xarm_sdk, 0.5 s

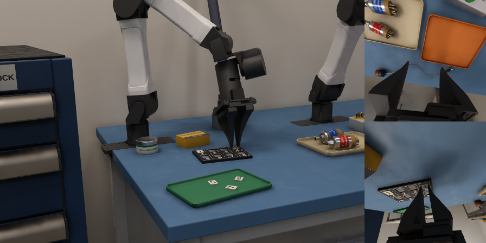R 239 -96 21, 45 -4 -89, 10 99 1, 14. L 397 294 117, -4 -3 -100, 0 100 -3, 75. Camera 1193 -560 310, -92 32 -21, 33 94 -4
right.set_servo_cartesian([239.0, -96.2, 20.7, 179.1, 26.9, 173.6])
right.set_gripper_position(159)
left.set_servo_cartesian([397.4, 293.9, 117.4, -178.2, -2.2, 179.9])
left.set_gripper_position(850)

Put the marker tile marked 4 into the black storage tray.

right.set_servo_cartesian([238.0, -97.7, 21.2, 179.6, 26.7, 173.8])
right.set_gripper_position(329)
left.set_servo_cartesian([397.4, 293.8, 117.4, -178.2, -2.2, 179.9])
